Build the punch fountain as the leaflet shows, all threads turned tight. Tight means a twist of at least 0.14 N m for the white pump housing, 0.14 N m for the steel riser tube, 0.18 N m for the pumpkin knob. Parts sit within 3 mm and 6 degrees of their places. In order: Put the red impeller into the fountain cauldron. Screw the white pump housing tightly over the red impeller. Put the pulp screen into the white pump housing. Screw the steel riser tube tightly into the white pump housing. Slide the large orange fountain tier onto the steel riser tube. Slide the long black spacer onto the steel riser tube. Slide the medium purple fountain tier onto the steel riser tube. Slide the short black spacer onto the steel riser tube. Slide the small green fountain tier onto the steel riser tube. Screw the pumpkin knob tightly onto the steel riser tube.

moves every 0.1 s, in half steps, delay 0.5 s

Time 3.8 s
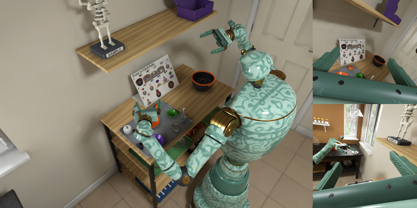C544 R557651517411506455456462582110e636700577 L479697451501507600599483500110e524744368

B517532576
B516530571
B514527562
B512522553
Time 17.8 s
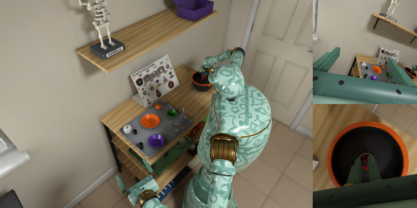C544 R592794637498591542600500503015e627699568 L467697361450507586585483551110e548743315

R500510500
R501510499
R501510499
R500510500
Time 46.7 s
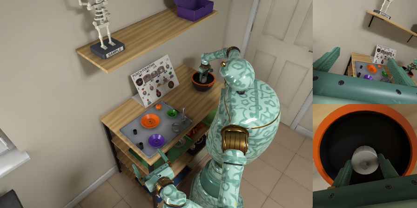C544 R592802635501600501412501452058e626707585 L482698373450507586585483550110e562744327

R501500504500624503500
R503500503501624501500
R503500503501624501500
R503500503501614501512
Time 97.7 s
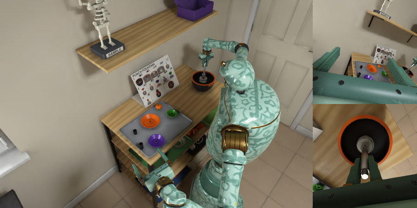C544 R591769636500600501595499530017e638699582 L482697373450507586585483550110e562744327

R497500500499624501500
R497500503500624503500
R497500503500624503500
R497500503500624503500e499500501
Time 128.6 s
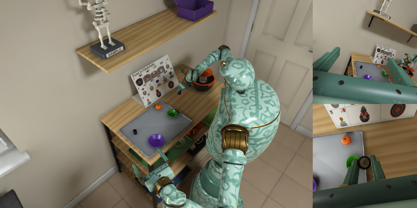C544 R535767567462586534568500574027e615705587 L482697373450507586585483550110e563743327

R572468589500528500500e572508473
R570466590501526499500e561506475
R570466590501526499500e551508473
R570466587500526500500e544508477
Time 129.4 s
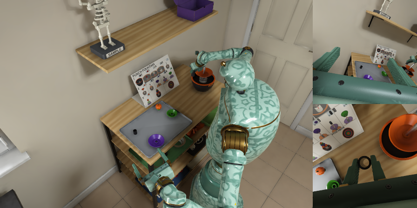C544 R565753605480586546591500541027e649705577 L482697373450507586585483550110e563744327

R565476581501518499500e512504495
R549492561501512499500e506506497
R530506540e504506499
R513508518e503504497
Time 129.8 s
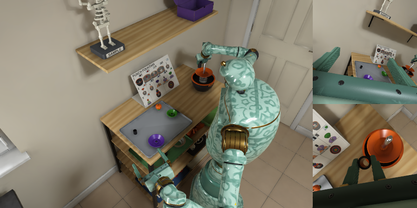C544 R580746623488586549597500524027e655706573 L482698373450507586585483550110e563744327

R504504504e503502500
R500500500e499502499
hold
hold
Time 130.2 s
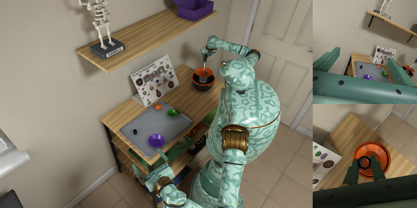C544 R591744637493586550599499516027e657707572 L482697373450507586585483550110e563744327

hold
R500504500
R501508499
R501510499
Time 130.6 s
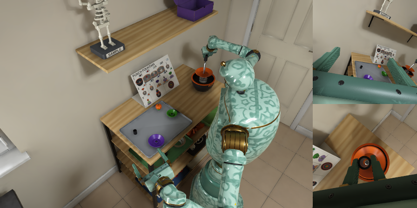C544 R591745637493586550599499516027e657707572 L482697373450507586585483550110e562744327

R499510499
R499510499
R500510500
R501510499
R501510499
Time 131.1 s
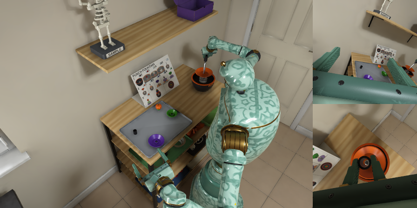C544 R591746637493586551599499516027e657707572 L482697373450507586585483550110e562744327

R500510500
R500510500
R500510500
R500510500
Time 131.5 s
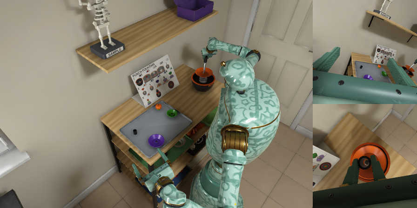C544 R591749637493586550599499516027e657708572 L482697373450507586585483550110e562744327

R500510500
R500510500
hold
hold
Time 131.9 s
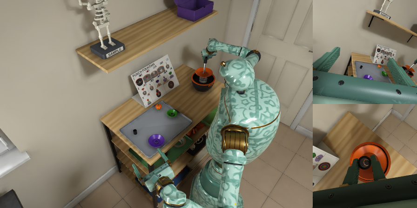C544 R591751637493586550599499516027e657708572 L482697373450507586585483550110e562744327

hold
R500516500
R500534500
R500552500e501512499 Le501500501
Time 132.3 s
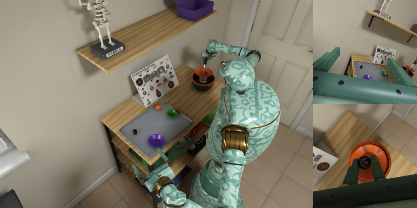C544 R591753637493586550599499516027e657708572 L482697373450507586585483550110e562744327

R500562500e497516500
R500568500
R500568500
R500558500
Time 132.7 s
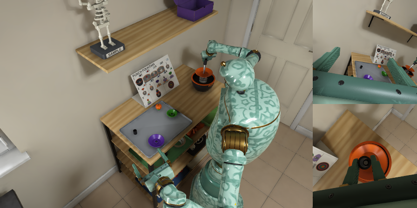C544 R591756637493586550599499516027e657708572 L482697373450507586585483550110e562744327

R501544499
R500530500499500501500
R500520500
hold
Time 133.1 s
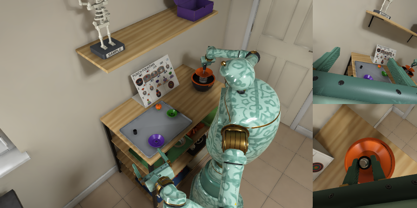C544 R591770637493586551599499516027e656710572 L482697373450507586585483550110e563744328

hold
hold
R500502500500500500517
hold
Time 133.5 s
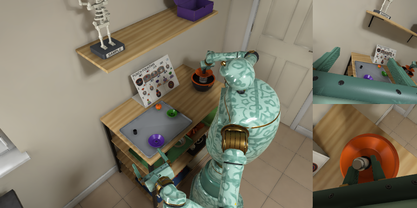C544 R591777637492586550599499516027e655710573 L482697373450507586585483550110e563744328

hold
hold
R502492493e506510495
R504480483e515504489
R506468468e525498483
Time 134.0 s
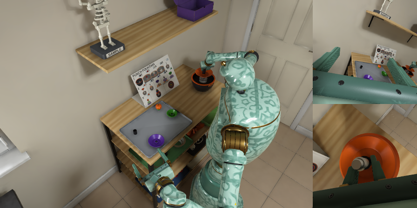C544 R591778637492586551599499516042e655710573 L482698373450507586585483550110e563744328

R505454452e529494479
R492462437500496500500e522496483
R466484423500488500500e507500493
R445508415499480499500e494500505
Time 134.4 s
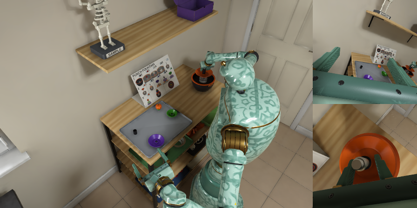C544 R591777636492586550599499516044e656710572 L482698373450507586585483550110e563744327

R434518409499476499500e481500515
R431522408497474500497e473494521
R431522408499472501497e466492525
R433522407497470500500e456496529
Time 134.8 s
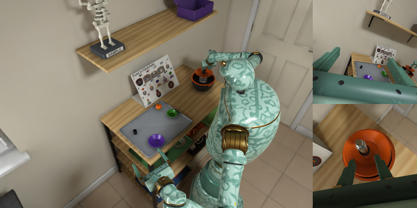C544 R590769625491586551598500518044e661710569 L482697373450507586585483550110e563744327

R433522407499470499500e449496533
R431522408500470500500e437498535
R431520408499468501500
R433522407497466500500
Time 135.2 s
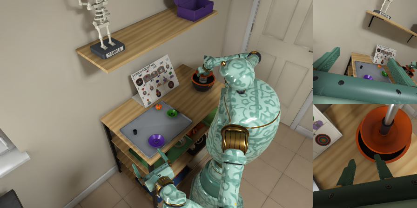C544 R577773607483586548594499535041e655709573 L482697373450507586585483550110e563744328

R433522407499466499500
R431522406500466500500
R431522406499466501500
R431522406497466500500
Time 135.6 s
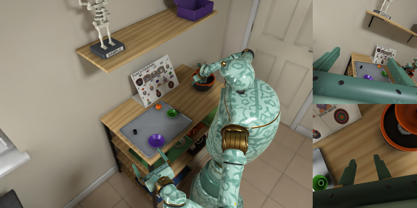C544 R562778587473586543584499555041e642708580 L482697373450507586585483550110e563744327

R433520407499464499500
R433520407499464499500
R434520406499464501500
R434522406499466501500
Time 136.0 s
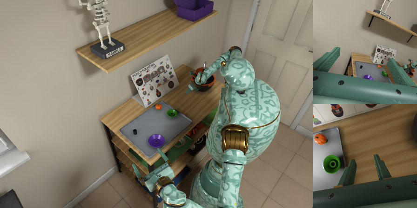C544 R548782568464586535568499573041e620706586 L482697373450507586585483550110e563744327

R434520406499466501500
R433520407499466499500
R433520407500466500500
R436520407499468501500
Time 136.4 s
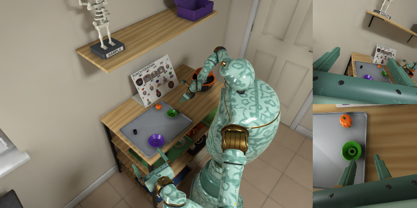C544 R533787548457587524547499588041e595708585 L482698373450507586585483551110e562744327

R436520407499468501500e418510445
R435520410499470501500
R434520409499470501500
R434520409499472499500
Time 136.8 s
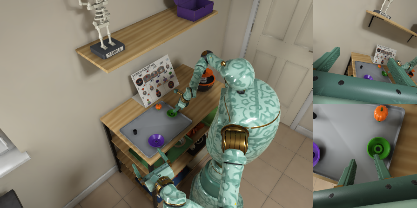C544 R519792528453587513524499597041e573711577 L482697373450507586585483551110e563744327

R434520409500474500500
R437522412499476501500
R441526419499478501500
R451530436499484501500
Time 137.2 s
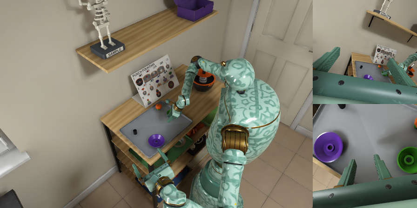C544 R505797508451587501502499600041e557714564 L482698373450507586585483551110e562744327

R468534461
R484528482
hold
hold
